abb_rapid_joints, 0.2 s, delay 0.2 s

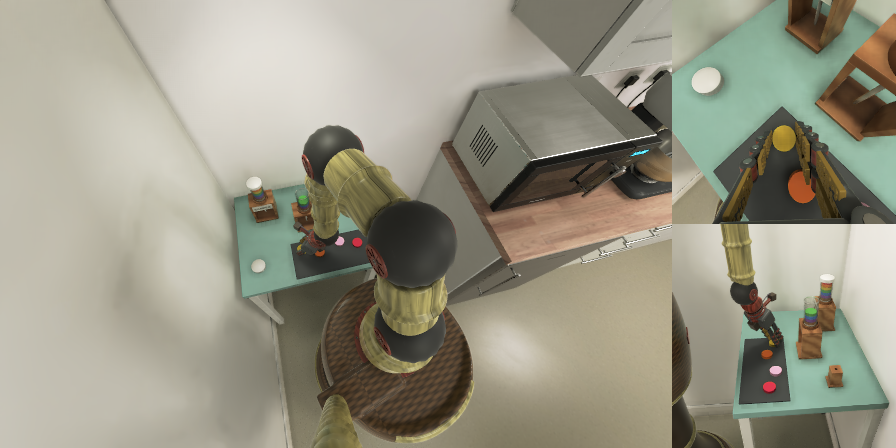R joints 1 21 71 86 145 25 2, 496 56 37, 38 23 -90, 53 -85 0, 37. Torso joints 410. Camera 34 160 1083, 41 -23 -88, -49 -87 0
MoveAbsJ [1.4,21.2,71.0,85.9,145.1,24.8,1.9], vmax, fine, tool0;
g_MoveTo 37.3;
Set_torso [410.1];

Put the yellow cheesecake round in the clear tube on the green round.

MoveAbsJ [1.7,14.7,66.9,93.5,140.7,22.4,6.3], vmax, fine, tool0;
g_MoveTo 34.9;
